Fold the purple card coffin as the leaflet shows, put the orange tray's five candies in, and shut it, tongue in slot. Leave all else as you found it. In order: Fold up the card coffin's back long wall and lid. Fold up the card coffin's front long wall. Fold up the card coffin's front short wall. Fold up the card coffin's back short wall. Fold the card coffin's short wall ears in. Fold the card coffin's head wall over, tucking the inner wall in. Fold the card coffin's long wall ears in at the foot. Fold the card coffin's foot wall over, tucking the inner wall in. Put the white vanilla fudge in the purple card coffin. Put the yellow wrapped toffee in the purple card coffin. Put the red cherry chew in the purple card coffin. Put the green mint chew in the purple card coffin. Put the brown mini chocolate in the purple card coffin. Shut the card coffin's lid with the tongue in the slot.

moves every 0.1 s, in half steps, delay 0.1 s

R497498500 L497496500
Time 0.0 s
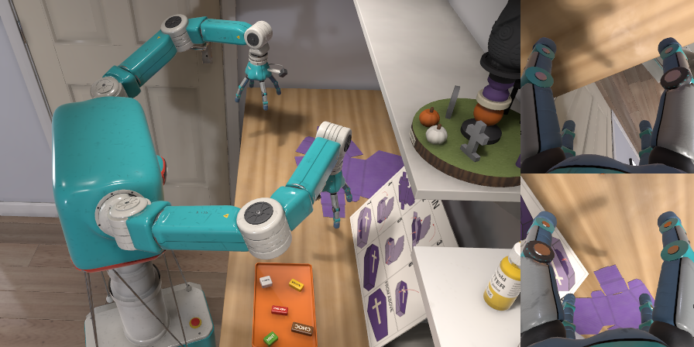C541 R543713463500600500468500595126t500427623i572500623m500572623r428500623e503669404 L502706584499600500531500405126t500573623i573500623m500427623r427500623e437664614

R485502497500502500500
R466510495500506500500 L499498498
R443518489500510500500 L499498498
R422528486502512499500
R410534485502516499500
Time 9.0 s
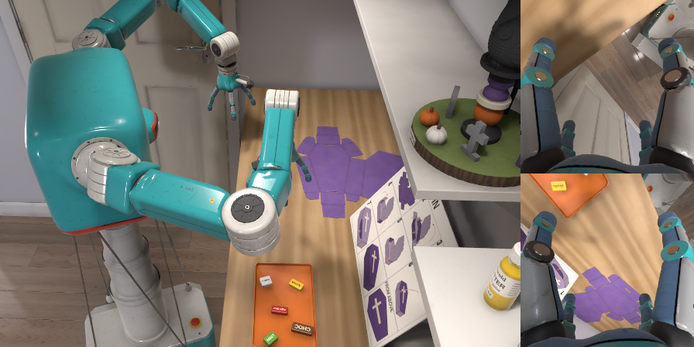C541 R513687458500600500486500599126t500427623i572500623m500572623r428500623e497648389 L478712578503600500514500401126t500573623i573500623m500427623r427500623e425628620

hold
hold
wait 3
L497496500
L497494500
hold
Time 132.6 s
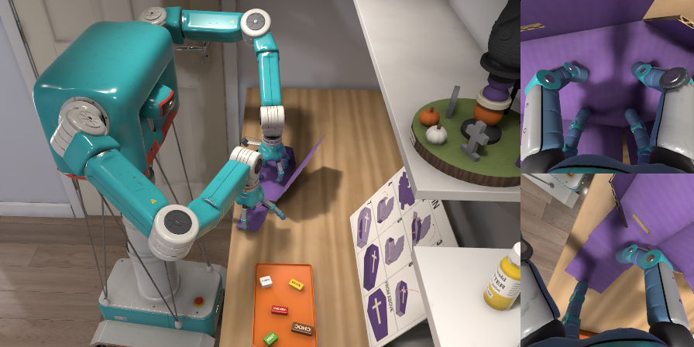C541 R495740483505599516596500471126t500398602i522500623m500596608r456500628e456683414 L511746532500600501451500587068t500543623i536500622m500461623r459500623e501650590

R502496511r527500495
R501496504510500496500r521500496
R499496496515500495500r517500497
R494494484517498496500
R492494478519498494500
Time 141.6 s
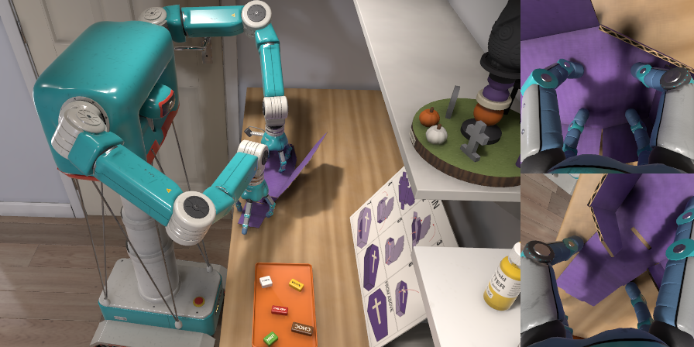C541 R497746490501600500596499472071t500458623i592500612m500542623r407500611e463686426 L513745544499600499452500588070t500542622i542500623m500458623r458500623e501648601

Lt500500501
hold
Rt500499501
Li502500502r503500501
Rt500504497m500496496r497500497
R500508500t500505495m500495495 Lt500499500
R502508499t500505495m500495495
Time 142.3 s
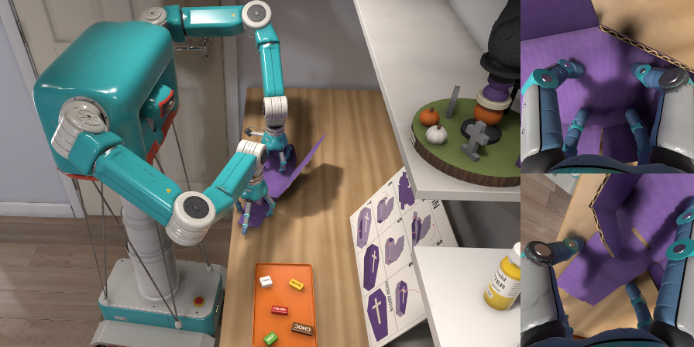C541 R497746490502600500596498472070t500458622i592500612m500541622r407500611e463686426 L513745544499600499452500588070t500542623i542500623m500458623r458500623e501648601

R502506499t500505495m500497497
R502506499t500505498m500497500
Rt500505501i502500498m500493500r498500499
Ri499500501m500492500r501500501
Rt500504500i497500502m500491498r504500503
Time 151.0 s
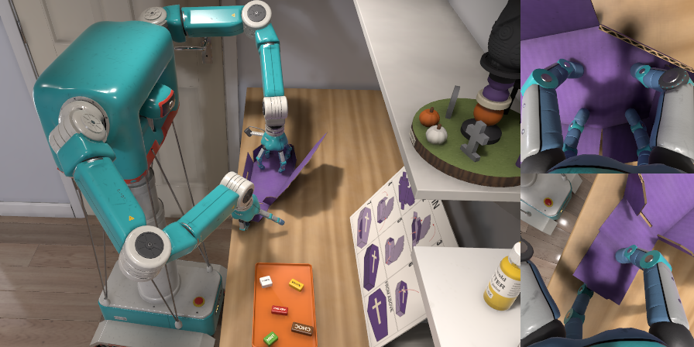C541 R494743482513591541596500471126t500402605i522500624m500599606r478500624e442688404 L513745544499600499452500588069t500541623i542500623m500459623r458500623e501648601

R507504520461502513500
R506506513451502516500
R505504512446500517500r499500500
R505500512445500519500r498500500
R505494515446500517500i502500500
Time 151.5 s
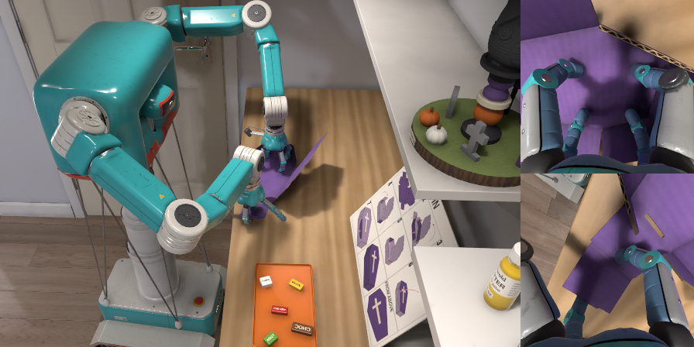C541 R495745486500600500595500470126t500402605i521500623m500599606r478500623e459685420 L513745544499600499452500588069t500541623i542500623m500459623r458500623e501648601

R506492519452500515500i503500500r500500499
R507492523462500512500i505500501r501500499e544472587
R508492525471500509500i507500502r503500499e536464575
R508492525481500506500i508500502r504500499e524472558
R507496523e514484538
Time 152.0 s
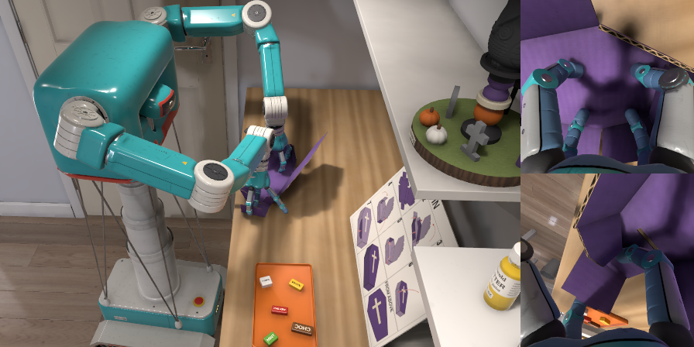C541 R497743490489592464595500470126t500402605i523500623m500599606r477500623e473678444 L513745544499600499452500588069t500541623i542500623m500459623r458500623e501647601

R507496518509500498500
R506494516523500493500
R505490515539498487500i493500499m500499500r501500501 Lr501500500
R506486510551498482500i493500499m500499500
R504486505555498481500i495500499m500499500r502500501
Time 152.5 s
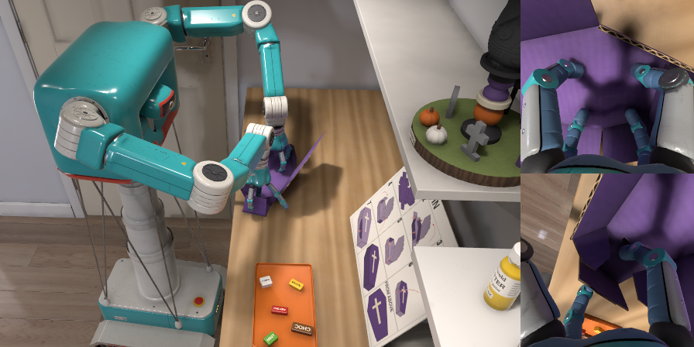C541 R498742495494598482595500469126t500402605i525500624m500595609r477500624e473676441 L513745544499600499452500588069t500541623i541500623m500459623r458500623e501648601

R503488500554498483500m500501499r504500500
R502490499544498486500m500503498r506500498 Li502500502
R503492500533500490500r509500496
R503496503519500494500m500502498r510500496
Rm500501499r512500495
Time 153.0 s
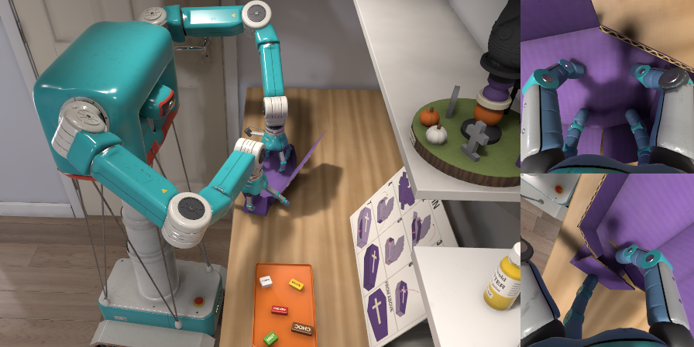C541 R498739496507597522595500470126t500402605i522500623m500598607r475500625e462681421 L513745544499600499452500588069t500541623i541500623m500459623r458500623e501648601

R499498498506500498500r513500495 Lr502500501
R497496487510500496500r510500495 Li503500502
R493496477515500495500r503500498 Li503500501r502500501
R492496473517500496500r494500502
R492500473r485500506
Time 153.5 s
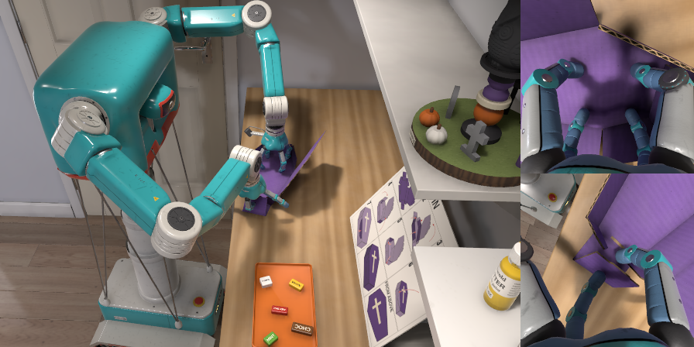C541 R497738493510594531595500470126t500402605i522500623m500598606r488500619e457682415 L513745544499600499452500588069t500541623i542500623m500459623r458500623e501648601

R493506474500500500500r484500505
R496514480496500501500r494500502
R498520486494500502500r501500500 Lt500501500
R498518491494500502500r504500499e503498503 Li502500502
R499514496
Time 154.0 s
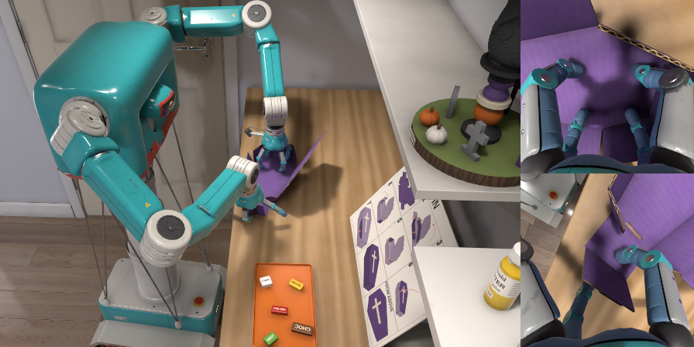C541 R496742487510595531595500470126t500402605i522500623m500598606r476500624e452683410 L513745544500600500452500588069t500541623i542500623m500459623r459500623e501648601

R502506499498500501500
R500502500r501500500
Rr501500500
hold
Ri510500500r492500500 Lr501500500
Ri513500502r492500500
Ri517500503
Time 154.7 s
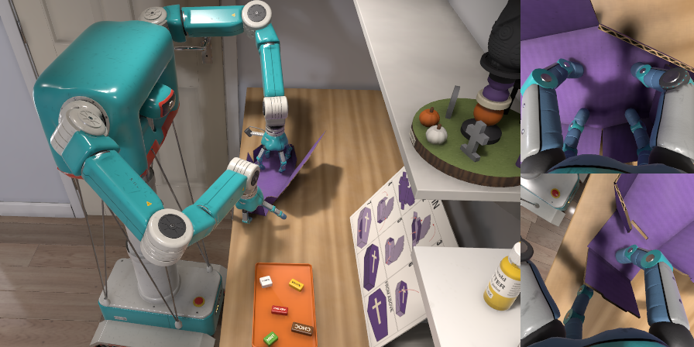C541 R496743487509595530595500470126t500402605i522500623m500598606r478500623e453683410 L513745544500600499452500588070t500542623i542500623m500459623r458500623e501647600

Ri517500502
Ri518500501
Ri518500500 Lt500499500m500499500r501500501
Ri518500498
Ri517500497
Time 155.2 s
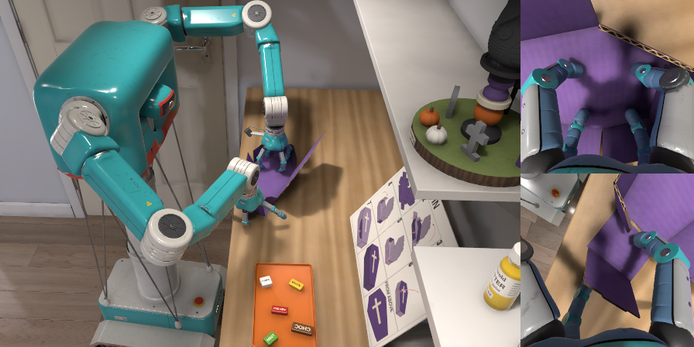C541 R496743487509595530595500470126t500402605i549500626m500598606r470500623e453683410 L513745544499600499452500588070t500542623i542500623m500459623r458500623e501648601

R500500500i514500497
Ri510500498
Ri507500499
Ri506500499
Ri505500499
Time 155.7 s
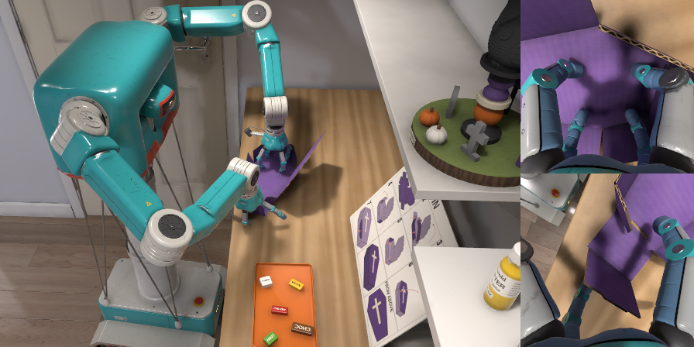C541 R495743487509595530595500470126t500402605i568500623m500598606r470500623e453683410 L513745544499600499452500588070t500542623i542500623m500458623r458500623e501647600

Ri505500499
R504498505504500499500i505500499
R505496509510498496500i505500499
R508496512518498493500i503500499
R509496516523500493500
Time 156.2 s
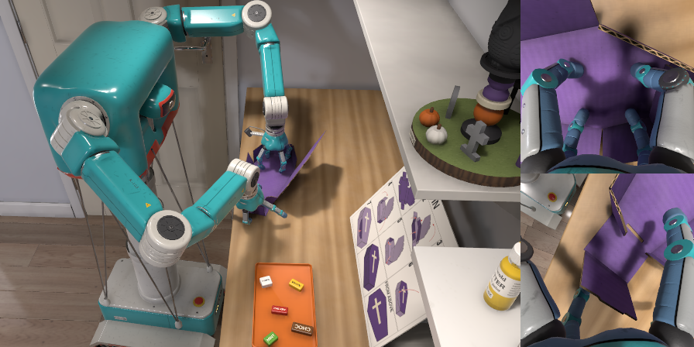C541 R496743488510594533596500471126t500402605i577500621m500598606r470500623e452684410 L513745544499600499452500588070t500541623i542500623m500458623r458500623e501647600

R509496519522500494500
R509496519519498494500 Li503500502
R509494519515498495500
R507492518513500497500
R506490519515500495500
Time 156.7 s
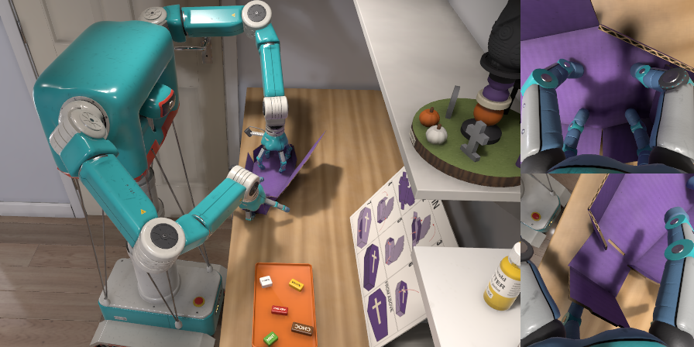C541 R498742494515585551596500471126t500402605i578500621m500598606r470500623e448688409 L513745544499600499452500588070t500541623i542500623m500458623r458500623e501647600

R506490519515500495500
R506490519517500496500
R506492519519500494500r501500500
R505494515516500494500r503500499
R506494510513500497500r504500499
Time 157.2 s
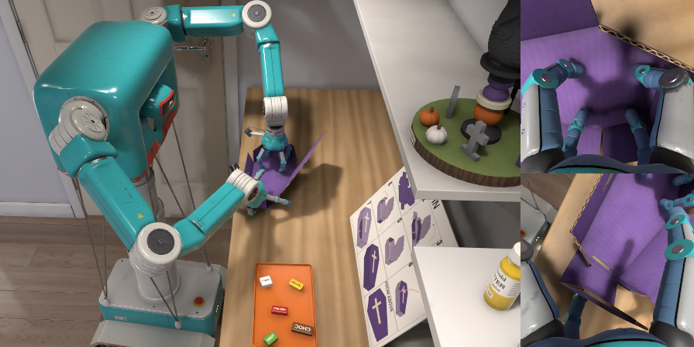C541 R500739499519575563596500471126t500402605i578500621m500598606r469500624e446691409 L513745544499600499452500588070t500541623i542500623m500458623r458500623e501647601

R504496507509500498500r505500498
R503500503502500499500r506500498
R500502500496500501500r506500499
R500502500494500502500r505500500
R500500500496500501500r503500501
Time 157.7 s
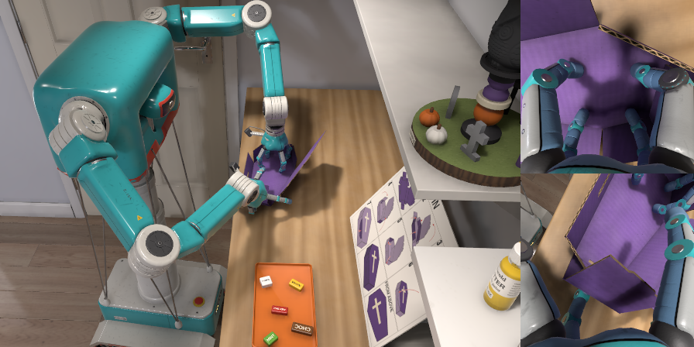C541 R500739500520573565596500471126t500402605i578500621m500598606r472500622e445693409 L513745544499600499452500588070t500541623i542500623m500458623r458500623e501647601

Rr500500501
R501500502r498500502
Rr496500501
Rr496500500
Rr497500499 Li504500502
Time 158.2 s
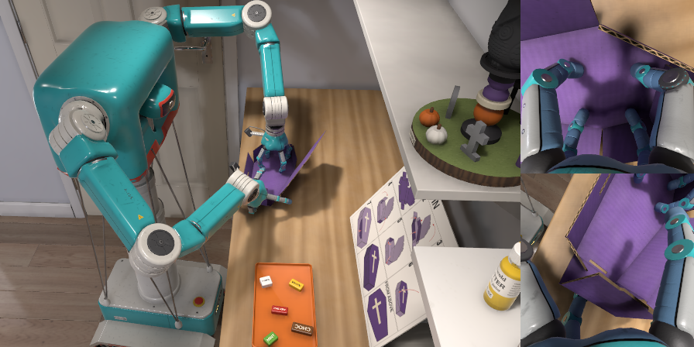C541 R500739500520574564596500471126t500402605i578500621m500598606r469500625e445692409 L513745544499600499452500588070t500541623i542500623m500458623r458500623e501647601

Rr500500497
Rr503500497
Rr506500497
Rm500492507r501500500
Rm500485511
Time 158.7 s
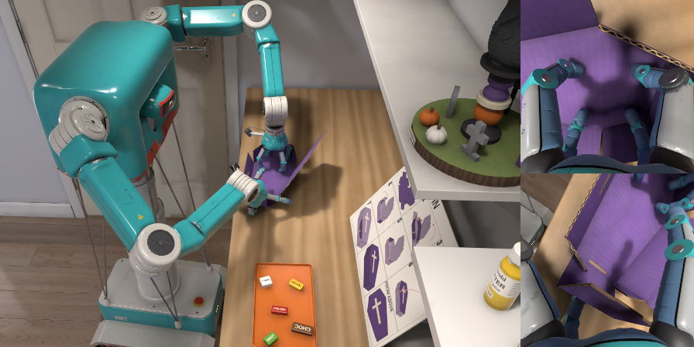C541 R500739500520574564596500471126t500402605i578500621m500598606r468500622e445692409 L513745544499600499452500588070t500541623i542500623m500458623r458500623e501647601

Rm500485511r499500501
Rm500484510
Rm500483508r504500501
Rm500483507r508500501
Rm500482506r510500500
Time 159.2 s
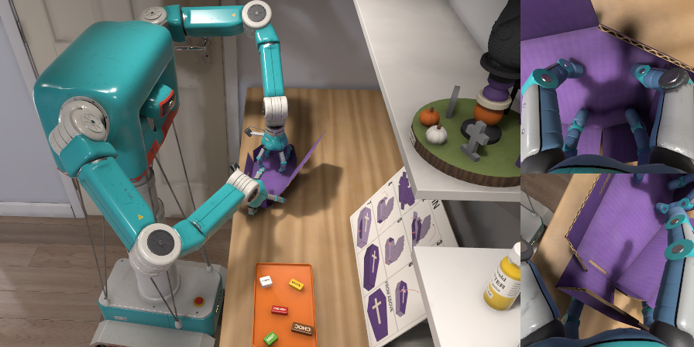C541 R500739500520574564596500471126t500402605i578500621m500575622r467500623e445692409 L513745544499600499452500588070t500541623i542500623m500458623r458500623e501647601

Rm500482505r511500499
Rm500482504r510500498
Rm500482503r506500497
Rm500482502r501500497
Rm500482501r496500498
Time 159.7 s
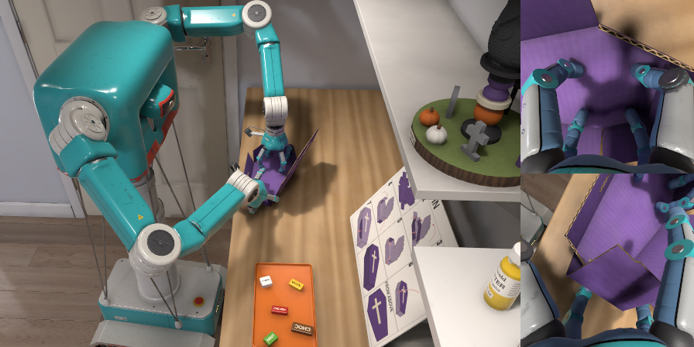C541 R500739500520574564596500471126t500402605i578500621m500554628r475500623e445692409 L513745544499600499452500588070t500541623i542500623m500458623r458500623e501647601

Rm500482500r492500498 Lr500500501
Rm500482499r490500500 Lr500500501
Rm500484499r491500501 Lr500500501
Rt500507506r505500502 Lr499500500
Rt500518514r507500502 Lr499500500
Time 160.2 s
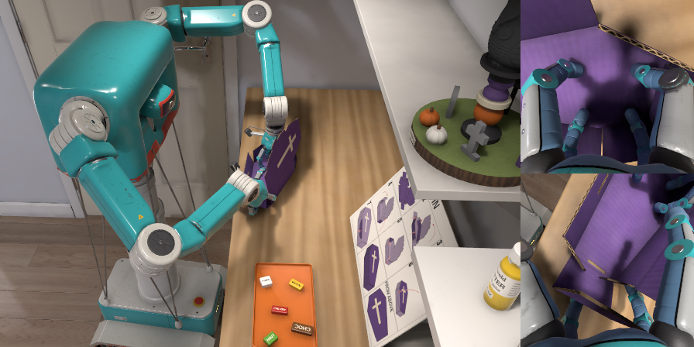C541 R501739500520574564596499471126t500402605i578500621m500541628r463500622e445692409 L513745544499600499452500588070t500541623i542500623m500458623r459500623e501647601

Rt500521514r507500502
Rt500523513r509500501
Rt500518507r512500499
Rt500514504r513500497 Lt500501500
Rt500511502r509500496 Lr500500501
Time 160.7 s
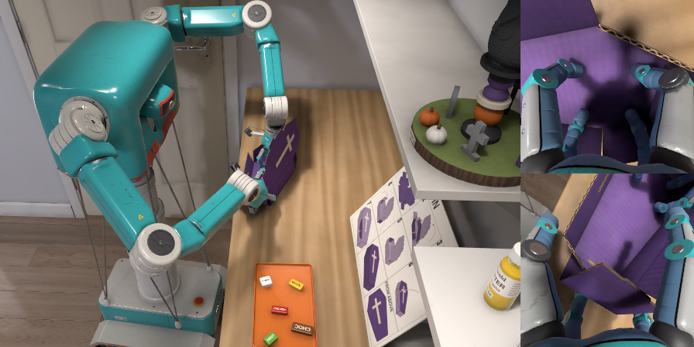C541 R501739500520574564596499471095t500432624i578500621m500540628r472500625e445692409 L513745544499600499452500588070t500541623i542500623m500458623r458500623e501648601

Rt500511501r502500497
Rt500511500r496500498
Rt500511499r493500498
hold
Rt500512497r500500501
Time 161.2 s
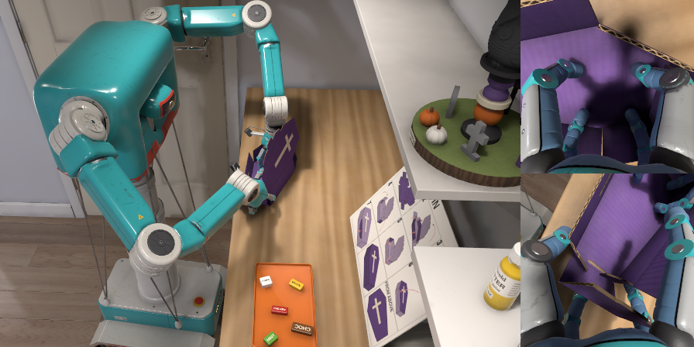C541 R501739500520574564596499471080t500447624i578500621m500540628r468500622e445692409 L513745544499600499452500588070t500542623i542500623m500458623r458500623e501648601

Rt500513497r504500502
Rt500514496r507500502
Rt500515496r508500502
Rt500512498r509500500
Rt500507500r509500498
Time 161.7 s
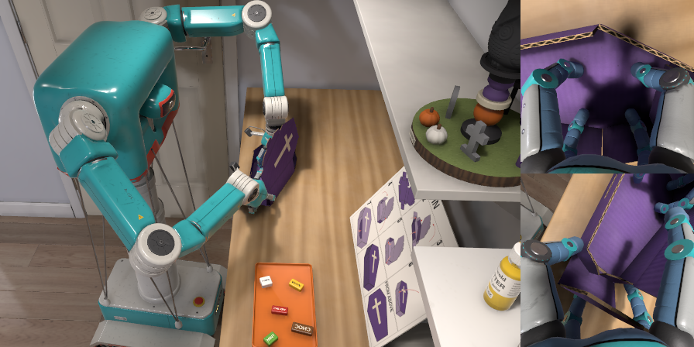C541 R500739500520574564596499471066t500460621i578500621m500540628r470500625e445692409 L513745544499600499452500588070t500542623i542500623m500458623r458500623e501648601

hold
hold
hold
hold
Rt500488501m500507499r493500498
Rt500481500m500510498
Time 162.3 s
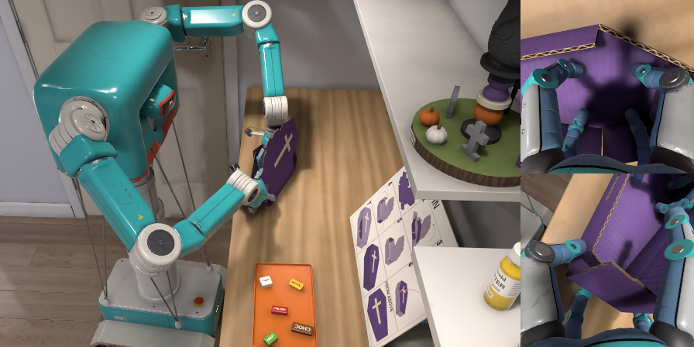C541 R500739500520574564596499471065t500462621i578500621m500540628r474500624e445692409 L513745544499600499452500588070t500542623i542500623m500458623r458500623e501648601

Rt500479499m500511498r493500498
Rt500497500m500504500r495500498
Rt500508501m500498501r499500498
Rt500511501m500495501r503500500
Rt500507500r504500501
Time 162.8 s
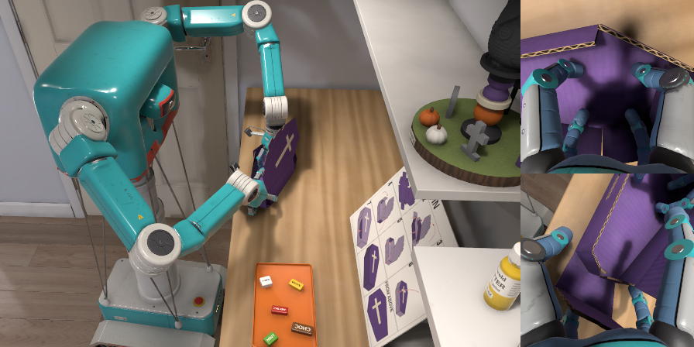C541 R500739500519574564596500471088t500448622i578500621m500549627r465500622e445692409 L513745544499600499452500588070t500542623i542500623m500458623r458500623e501648601

Rm500497500r507500502 Lr499500501
Rr507500502
Rr507500502
Rr509500501
Rr508500499
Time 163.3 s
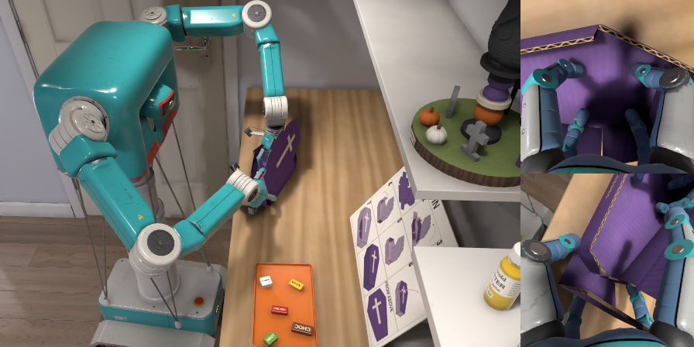C541 R500739500520574564596500471076t500454622i578500621m500544628r470500624e445692409 L513745544499600499452500588070t500542623i542500623m500458623r458500623e501648601

Rr506500497 Li505500501
Rr499500498
Rr493500498
Rr493500498
R500498500507500499500r493500498 Li504500502
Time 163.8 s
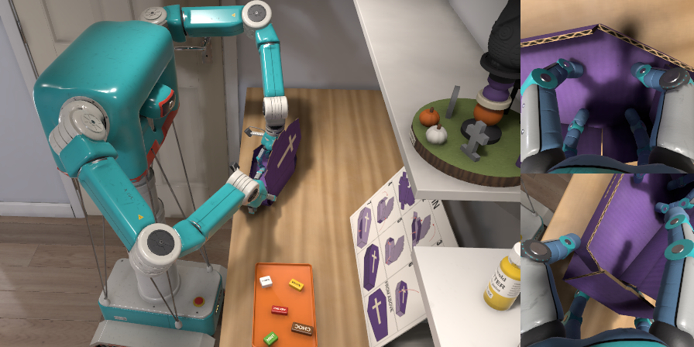C541 R500739500520574564596500471076t500454622i578500621m500544628r471500624e445692409 L513745544500600499452500588070t500542623i542500623m500458623r459500623e501647600

R500496500515500495500r497500498 Lt500499500
R499496498523500493500r502500499 Lm500501500
R499496498529500491500m500498501r508500501
R500498497532500491500r507500502
R502496499532500491500m500497501r507500502
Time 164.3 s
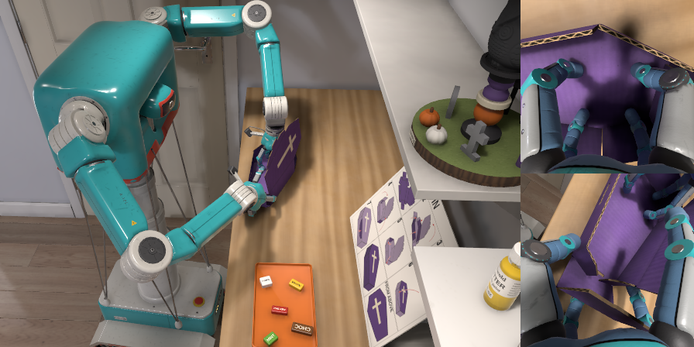C541 R500739500523562575596500471077t500455622i578500621m500545628r466500622e439696407 L513745544500600499452500588070t500542623i542500623m500458623r458500623e501647600

R501496502526500493500m500497500r507500502
R501498504519500494500m500498499r508500501
Rr508500500
Rm500500498r507500498
Rr505500497
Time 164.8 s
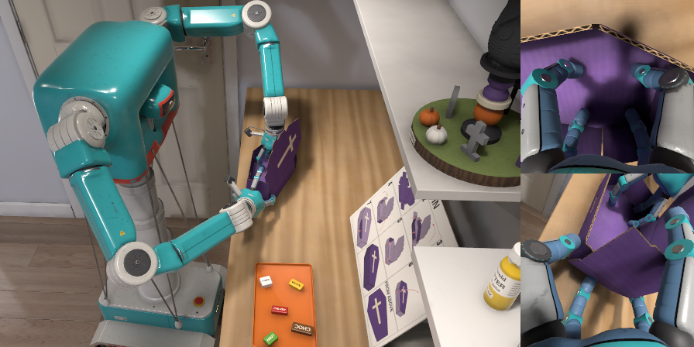C541 R500738499526545586596500471075t500454622i578500621m500543628r471500625e432703408 L513745544500600500452500588069t500541623i541500623m500459623r458500623e501647600

Rm500501499r500500497
R502496506m500504499r510500497
Rm500503500r507500502
Rr508500502 Li505500502
hold
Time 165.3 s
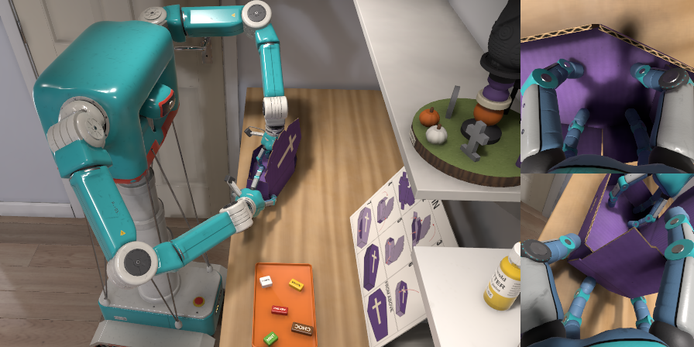C541 R500738500526544586596500471077t500454622i578500621m500545626r471500623e432703408 L513745544500600499452500588069t500541623i542500623m500459623r458500623e501647600

hold
hold
hold
hold
hold
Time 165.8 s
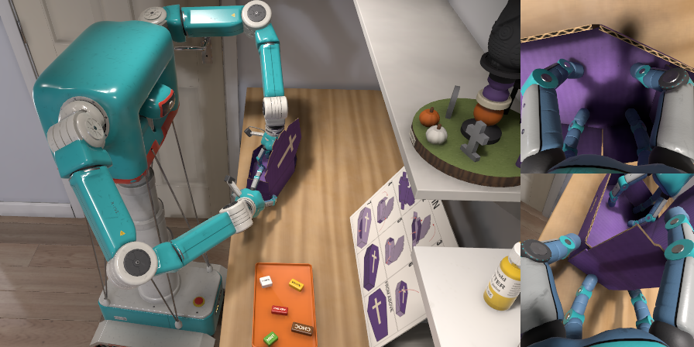C541 R500738499526545586596500471079t500454622i578500621m500547626r473500626e432703408 L513745544500600499452500588069t500541623i541500623m500459623r458500623e501647600

hold
hold
Rr506500500 Li506500502
Ri495500501
Ri484500506r506500500
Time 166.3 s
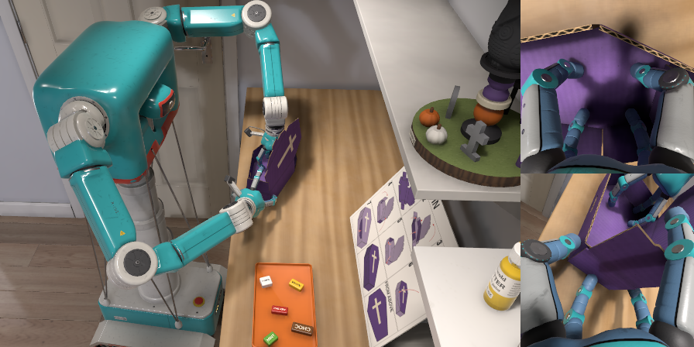C541 R500738499526545586596500471079t500454622i578500621m500547626r473500626e432703408 L513745544500600499452500588069t500541623i541500623m500459623r458500623e501647600

Ri482500506
Ri482500505
Ri482500504
Ri482500503
Ri482500502 Li506500503
